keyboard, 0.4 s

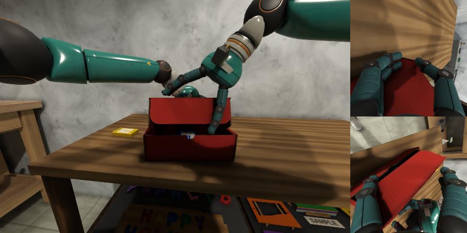R 37 56 299, -59 80 11, -73 -58 37, 126, tips 0 -75 146, 12 74 147, -12 74 147. L 120 121 439, 71 70 9, 70 -68 -21, 27, tips 0 22 146, 12 -21 146, -12 -22 147. Base. Head 3 14. Camera 194, 0 25 97, 100 0 0

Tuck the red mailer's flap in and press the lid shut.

R> w9 i1 e1 L> x1
